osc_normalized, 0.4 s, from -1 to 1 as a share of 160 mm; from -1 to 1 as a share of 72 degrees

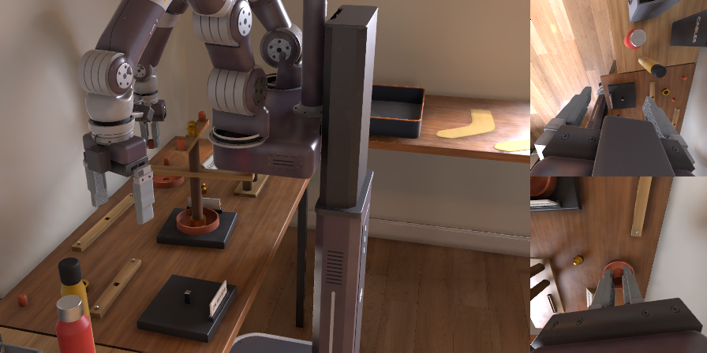R 440 -149 164, -1 -1 -100, 97 25 -1, 19. L 140 573 371, 0 0 -100, 95 -32 0, 94. Base. Camera -333 1384 856, 24 -87 -43, -96 -27 -1

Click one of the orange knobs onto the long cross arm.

[0.268, 0.233, -0.494, 0.001, -0.001, -0.008, 1.00, 0.002, 0.002, -0.001, 0.000, 0.000, 0.000, -1.00, 0.000, 0.000, 0.000]
